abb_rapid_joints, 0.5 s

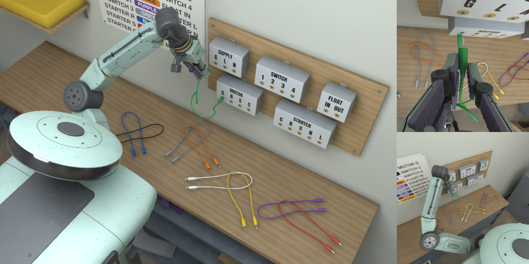R joints -61 117 50 89 -117 -101 -49, 695 11 409, 34 -24 -91, 1 -97 26, 10. Torso joints 610. Base. Camera -202 -593 1410, 52 37 -77, 56 -83 -1
MoveAbsJ [-61.4,116.6,50.5,89.2,-117.0,-100.9,-49.2], vmax, fine, tool0;
g_MoveTo 10.5;
Set_torso [610.0];
Set_base [0.0,0.0,0.0];

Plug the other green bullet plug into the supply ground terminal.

MoveAbsJ [-59.6,116.3,52.1,87.3,-115.3,-100.2,-48.1], vmax, fine, tool0;
g_MoveTo 0.0;
Set_base [0.2,0.0,0.0];
